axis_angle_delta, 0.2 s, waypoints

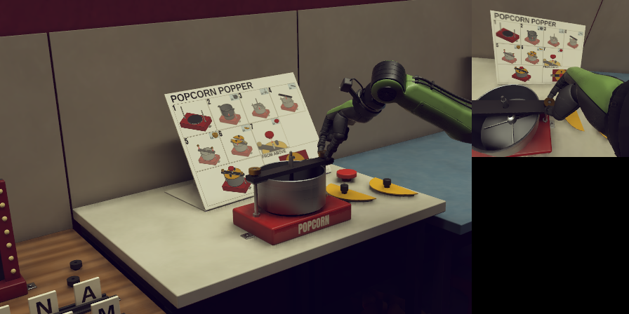R 588 -426 146, 41 7 -91, 26 -96 4, 8, tips 12 31 124, 16 64 125, 6 45 63, -10 43 55. Base. Camera 699 895 528, 6 -96 -28, -100 -5 -5

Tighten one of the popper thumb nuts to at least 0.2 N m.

position: -0.2 -0.3 0.1; rotation: -0.02 0.66 -0.75 0.4; gripper: 1.0; thumb: 0.0 -0.3 0.0; index: 0.0 0.2 0.0; ring: 0.0 0.0 0.0
base: 0.0 0.0 0.0
